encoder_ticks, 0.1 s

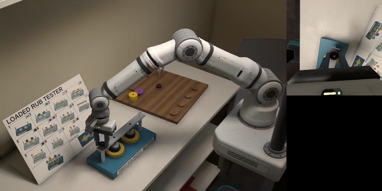R joints -47 53 74 0 53 -62, 510 483 145, 0 0 -100, 95 33 0, 29. Torso joints 537. Base. Camera -287 1307 1203, 47 -66 -58, -81 -59 1
1512,2646,2894,2043,2652,1347,29,537,0,0,2048

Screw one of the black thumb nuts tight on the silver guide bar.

1510,2645,2896,2041,2647,1663,17,537,0,0,2048
